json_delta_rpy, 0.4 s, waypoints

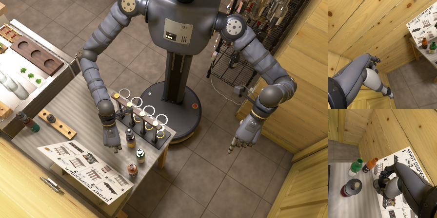R 591 -149 204, 0 -3 -100, 87 49 -1, 27, tips 15 26 124, 23 68 125, 5 69 125, -10 42 57, -21 38 54. L 521 340 502, 0 0 -100, -97 26 0, 72, tips 15 12 123, 15 -106 124, 6 -44 74, -10 -40 66, -21 -39 60. Base. Camera 920 121 1463, -41 -8 -91, -27 96 4

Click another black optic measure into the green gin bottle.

{"right": {"position": {"x": -5.4, "y": 92.0, "z": 20.0}, "rotation": {"roll": 1.0, "pitch": -0.9, "yaw": 7.6}, "grip": 0.13, "thumb": {"thumb_x": 5.2, "thumb_y": 40.1, "thumb_z": -18.4}, "index": {"index_x": -2.3, "index_y": -22.9, "index_z": -8.0}, "middle": {"middle_x": 0.3, "middle_y": -21.6, "middle_z": -9.1}, "ring": {"ring_x": -0.3, "ring_y": 0.3, "ring_z": -0.6}, "little": {"little_x": 0.9, "little_y": 0.0, "little_z": 0.4}}, "left": {"position": {"x": -0.3, "y": 0.6, "z": 0.6}, "rotation": {"roll": 0.1, "pitch": 0.1, "yaw": -0.4}, "grip": 0.74, "thumb": {"thumb_x": 0.0, "thumb_y": -0.3, "thumb_z": 0.1}, "index": {"index_x": -0.3, "index_y": -0.9, "index_z": 0.1}, "middle": {"middle_x": -0.3, "middle_y": -0.4, "middle_z": 1.7}, "ring": {"ring_x": -0.3, "ring_y": -0.2, "ring_z": 0.9}, "little": {"little_x": 0.0, "little_y": 0.2, "little_z": 0.3}}, "base": {"forward": 0.1, "left": 0.0, "turn_left": 0.0}}
